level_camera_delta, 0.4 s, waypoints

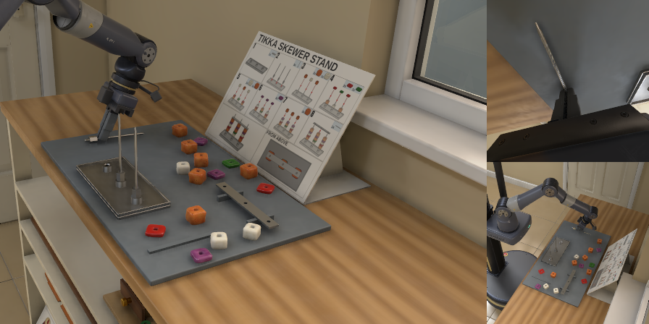R -310 557 1331, -36 90 -23, 54 0 -84, 3. Base. Camera 585, 2 42 91, 100 -6 0

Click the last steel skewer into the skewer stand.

R509384474514532468497 B500500500
